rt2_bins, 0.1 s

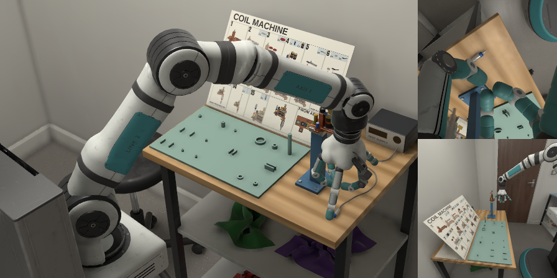R 577 -243 116, -1 9 -100, -16 98 9, 13, tips 0 -14 133, 112 -36 130, 9 11 132, -9 11 132, -113 -37 129. Base. Camera -444 -944 1162, 54 60 -59, 71 -70 -6

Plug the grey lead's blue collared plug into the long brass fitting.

0 128 128 121 128 128 128 234 128 128 128 128 128 128 128 128 128 128 128 128 128 128 128 128 128 128
